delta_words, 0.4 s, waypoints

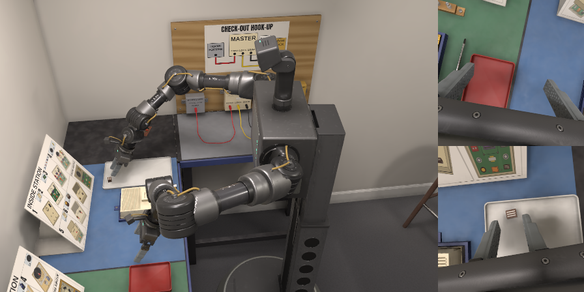R -466 1320 1452, -50 86 -14, -27 0 96, 36. L -278 1227 967, -47 88 -7, -14 0 99, 110. Base. Camera 1382, 0 63 78, 100 0 0

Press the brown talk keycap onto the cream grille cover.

R left 1 down 2 near 1 tipaway 0 L left 1 down 1 tipaway 0 B500500500
